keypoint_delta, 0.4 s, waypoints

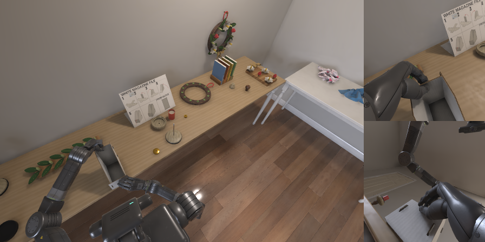R -334 1083 364, -96 -6 26, -7 -88 -46, 0, tips 16 43 124, 24 52 125, 6 50 124, -10 41 60, -22 41 55. L -444 944 521, 29 94 19, 52 1 -85, 0, tips 15 -42 124, 22 -54 126, 7 -54 124, -11 -43 56, -22 -42 51. Base. Camera 1961, 3 78 62, 100 -4 0

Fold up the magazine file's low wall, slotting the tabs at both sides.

R499500502501499501501499501t500503499i500498500m500500500r500500500l501500499 L500506500501499497501500497t501477490i498514494m499511495r500500500l500500500 B500500500
